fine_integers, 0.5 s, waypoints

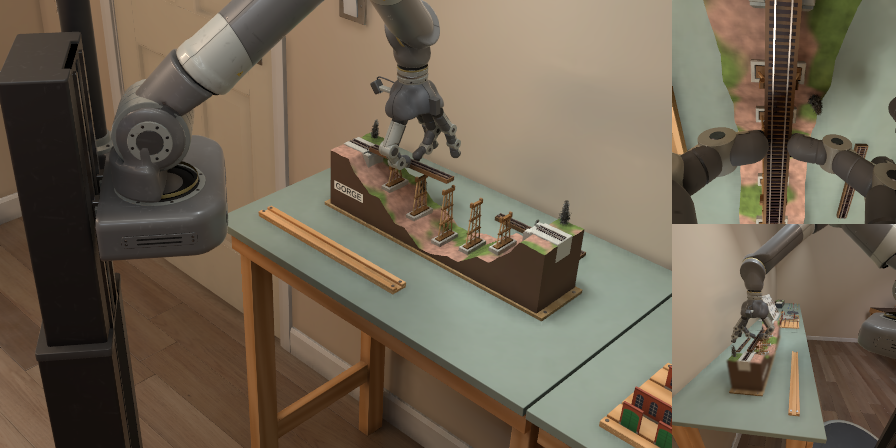R 540 275 153, 5 -1 -100, 80 60 3, 14, tips 0 -25 158, 30 95 176, 0 13 160, -30 94 176. Base. Camera 170 -1390 1048, 11 84 -52, 99 -12 1
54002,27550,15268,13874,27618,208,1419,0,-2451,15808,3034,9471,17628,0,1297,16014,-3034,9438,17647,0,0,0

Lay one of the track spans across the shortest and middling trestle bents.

53771,27877,14535,13883,27647,274,41,0,-1906,15559,3034,9462,17635,0,562,15623,-3034,9429,17654,2,0,3
